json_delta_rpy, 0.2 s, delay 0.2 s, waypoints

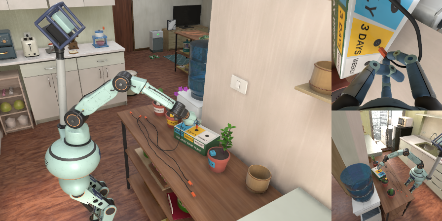R 669 -285 156, 70 14 -70, 68 15 72, 16, tips 0 28 102, 9 3 144, -9 3 144. Base. Camera -181 -1401 1017, 42 77 -48, 88 -48 1

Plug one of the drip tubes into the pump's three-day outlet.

{"arm": {"position": {"x": 1.6, "y": 1.9, "z": -3.9}, "rotation": {"roll": 0.0, "pitch": -0.2, "yaw": 0.1}, "grip": 0.00, "thumb": {"thumb_x": 0.0, "thumb_y": 0.0, "thumb_z": 0.8}, "index": {"index_x": -7.6, "index_y": -0.4, "index_z": -3.3}, "middle": {"middle_x": 8.8, "middle_y": -0.4, "middle_z": -4.2}}, "base": {"forward": 0.2, "left": 0.0, "turn_left": 0.0}}
